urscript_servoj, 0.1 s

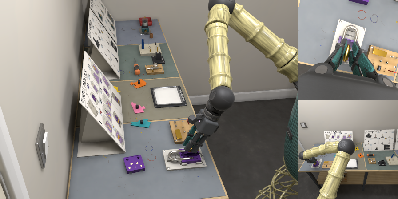R joints 127 18 68 122 -91 -63 92, 602 115 69, 41 9 -91, 20 -98 0, 17. Torso joints 478. Base. Camera 679 1081 930, 7 -83 -56, -100 -8 -1
servoj([2.2091, 0.3118, 1.1811, 2.1303, -1.5870, -1.1075, 1.6044])
rq_move(216)
set_torso([0.478])
set_base([0.000, 0.000, 0.0000])

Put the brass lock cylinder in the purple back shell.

servoj([2.2078, 0.3109, 1.1786, 2.1314, -1.5907, -1.1056, 1.6067])
rq_move(233)
set_base([0.000, 0.000, 0.0001])
